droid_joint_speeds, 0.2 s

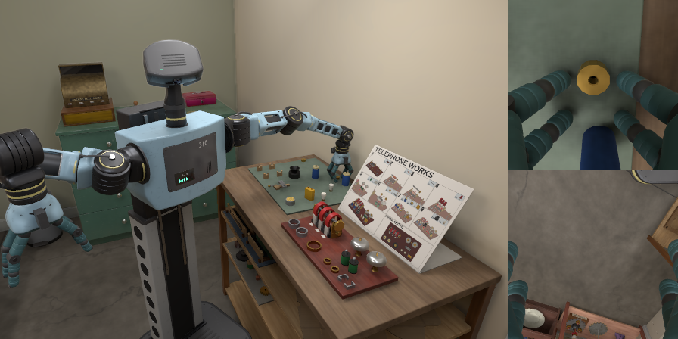R joints 61 125 -39 121 119 -103 -83, 250 -459 312, 0 1 -100, 0 100 1, 112, tips 19 -66 131, 19 66 131, -19 66 131, -19 -66 131. L joints 91 89 -133 34 -53 68 -4, 208 776 24, 0 0 -100, 53 85 0, 34, tips 19 25 131, 19 -25 131, -19 -25 131, -19 26 131. Torso joints 693. Base. Camera 905 -580 735, -62 67 -41, 74 67 -1

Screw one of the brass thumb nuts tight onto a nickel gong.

[0.00, 0.00, 0.01, 0.00, 0.00, 0.00, 0.00, 0.00, 0.000, 0.000, 0.000, 0.000, 0.000, 0.000, 0.000, 0.000, 0.000, 0.000, 0.000, 0.000, -0.02, -0.02, -0.02, -0.02, 0.04, -0.01, -0.01, 0.78, 0.000, -0.026, -0.005, 0.000, 0.027, -0.003, 0.000, 0.024, -0.005, 0.000, -0.026, -0.003, 0.000, 0.000, 0.000, 0.00]
